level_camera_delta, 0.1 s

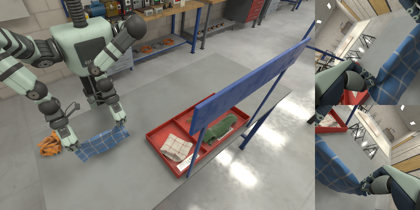R -345 606 346, -2 100 3, 57 4 -82, 0, tips 12 34 106, 18 42 106, 4 42 106, -11 38 102. L -188 609 461, -3 100 4, -58 -5 82, 0, tips 13 -32 105, 19 -42 106, 2 -40 105, -10 -38 102. Base. Camera 770, -1 72 69, 100 1 0

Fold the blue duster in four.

R492502514500500501500t504532484i497481491m500489494r500500500 L492502513500500501500t504470485i497518491m503509495r500499500 B500500500
